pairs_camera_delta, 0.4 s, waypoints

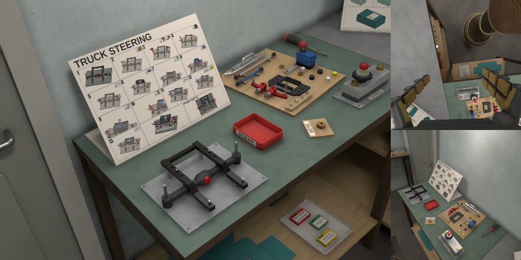R 768 -280 933, 7 79 61, -83 39 -41, 132. Base. Camera 1621, -7 -79 -61

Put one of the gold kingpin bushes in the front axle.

position x=-1 y=-1 z=+3 rotation rx=-0.1 ry=+0.0 rz=+0.0 | base forward=+44 left=-15 turn_left=-0.1
